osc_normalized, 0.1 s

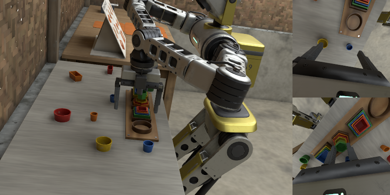R 284 44 86, 0 0 -100, 50 87 0, 33. L 320 292 131, 0 0 -100, -100 0 0, 110. Base. Camera 399 1233 581, -10 -91 -40, -99 5 14

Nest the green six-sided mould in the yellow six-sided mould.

[-0.001, -0.006, -0.033, 0.000, 0.000, 0.000, 0.47, 0.000, 0.000, 0.000, 0.000, 0.000, 0.000, -0.99, 0.000, 0.000, 0.000]
